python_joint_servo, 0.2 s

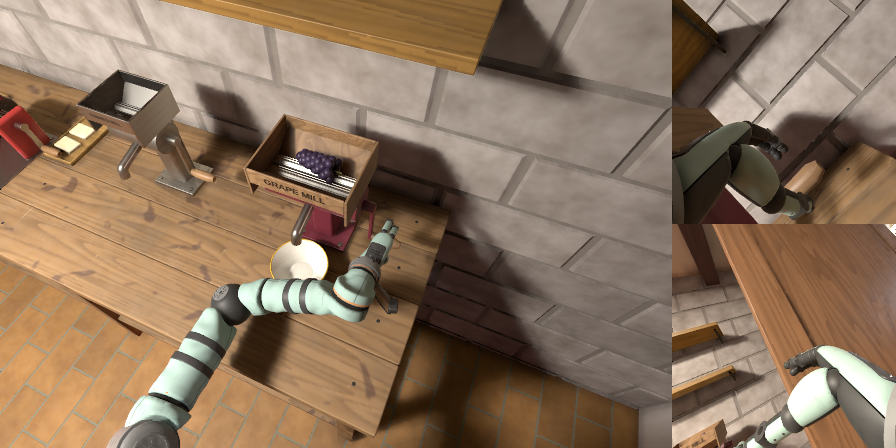R joints 82 92 5 141 -125 58 -61, 341 -108 415, 23 97 -5, 89 -19 42, 81, tips 13 -10 103, 18 89 104, 3 90 105. L joints 71 65 -26 93 42 -106 96, 691 434 149, 46 42 -78, -57 -53 -62, 56, tips 12 -5 104, 17 -73 105, 4 -73 105. Torso joints 137. Camera 420 69 908, 20 51 -84, 92 -39 -2
right.servo_j([1.436, 1.604, 0.087, 2.469, -2.180, 1.017, -1.059])
right.gripper.move(0.081)
right.move_thumb(0.013, -0.010, 0.103)
right.move_index(0.018, 0.089, 0.104)
right.move_middle(0.003, 0.090, 0.105)
left.servo_j([1.236, 1.130, -0.460, 1.626, 0.729, -1.848, 1.681])
left.gripper.move(0.056)
left.move_thumb(0.012, -0.005, 0.104)
left.move_index(0.017, -0.073, 0.105)
left.move_middle(0.004, -0.073, 0.105)
torso.move(0.137)

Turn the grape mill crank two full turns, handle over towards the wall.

right.servo_j([1.434, 1.603, 0.086, 2.470, -2.182, 1.016, -1.058])
left.servo_j([1.215, 1.121, -0.490, 1.556, 0.672, -1.742, 1.659])
left.gripper.move(0.046)
left.move_thumb(0.012, -0.010, 0.104)
left.move_index(0.017, -0.068, 0.105)
left.move_middle(0.004, -0.068, 0.105)
